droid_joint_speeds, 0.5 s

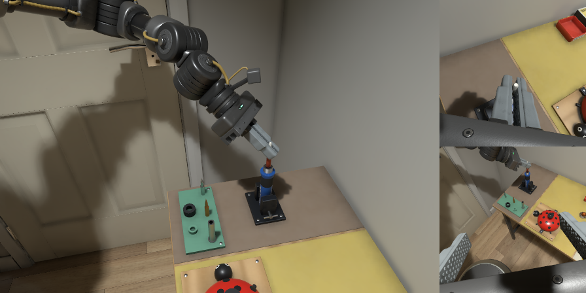R joints 105 32 -62 138 -65 2 -49, 396 -16 500, 24 73 -64, 96 -26 6, 110. L joints 37 61 -48 101 -31 -30 -97, 626 409 169, 76 -14 -64, -18 -98 0, 4. Torso joints 813. Camera 682 -83 586, -24 73 -64, 96 29 -3

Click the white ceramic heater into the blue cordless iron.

[0.00, 0.00, 0.00, 0.00, 0.00, 0.00, 0.00, 0.00, -0.03, -0.01, -0.01, -0.02, 0.05, 0.01, -0.04, 1.00, 0.000]
